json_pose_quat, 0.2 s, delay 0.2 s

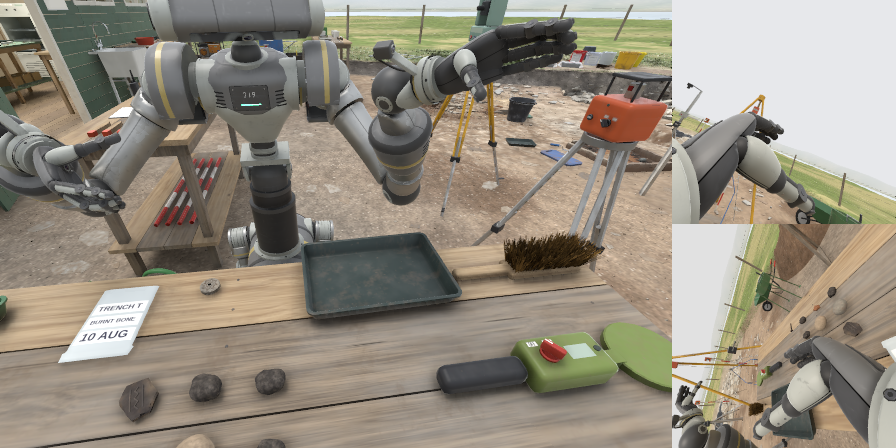R 548 -163 1165, -3 99 10, 85 8 -53, 81, tips 13 -10 103, 18 89 104, 3 90 105, -11 90 102, -24 88 86. L 645 351 1300, 100 8 -5, 3 -79 -61, 81, tips 13 10 103, 18 -89 104, 3 -89 105, -11 -90 102, -24 -88 86. Camera 982 104 1348, -80 11 -58, 13 99 0
{"right": {"position": [0.548, -0.163, 1.165], "rotation": [0.656, -0.580, -0.335, -0.349], "gripper": 0.081, "thumb": [0.013, -0.010, 0.103], "index": [0.018, 0.089, 0.104], "middle": [0.003, 0.090, 0.105], "ring": [-0.011, 0.090, 0.102], "little": [-0.024, 0.088, 0.086]}, "left": {"position": [0.645, 0.351, 1.300], "rotation": [0.248, -0.694, 0.205, -0.644], "gripper": 0.081, "thumb": [0.013, 0.010, 0.103], "index": [0.018, -0.089, 0.104], "middle": [0.003, -0.089, 0.105], "ring": [-0.011, -0.090, 0.102], "little": [-0.024, -0.088, 0.086]}}

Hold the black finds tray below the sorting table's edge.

{"right": {"position": [0.546, -0.149, 1.153], "rotation": [0.710, -0.606, -0.238, -0.266]}, "left": {"position": [0.682, 0.337, 1.278], "rotation": [0.255, -0.670, 0.348, -0.605]}}
